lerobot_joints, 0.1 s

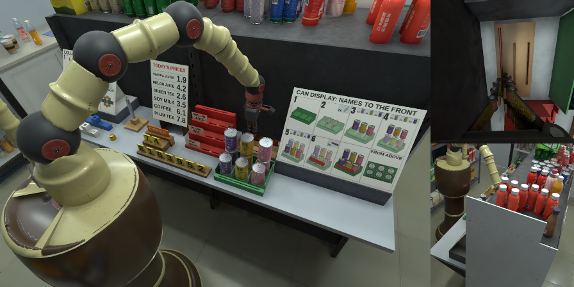R joints 6 53 23 66 2 36 -117, 744 -71 917, 5 1 -100, -94 -32 -5, 1. Torso joints 412. Base. Camera 33 -592 1702, 48 54 -69, 70 -71 -6
{"j1.pos": 6.2, "j2.pos": 52.7, "j3.pos": 22.6, "j4.pos": 65.8, "j5.pos": 2.0, "j6.pos": 35.8, "j7.pos": -116.8, "grip.pos": 1, "t1.pos": 412.3, "forward.pos": 0.0, "left.pos": 0.0, "turn_left.pos": 0.0}

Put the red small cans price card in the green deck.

{"j1.pos": 6.3, "j2.pos": 51.5, "j3.pos": 22.5, "j4.pos": 66.6, "j5.pos": 2.0, "j6.pos": 36.3, "j7.pos": -116.8, "grip.pos": 0, "t1.pos": 412.3, "forward.pos": 0.0, "left.pos": 0.0, "turn_left.pos": 0.0}
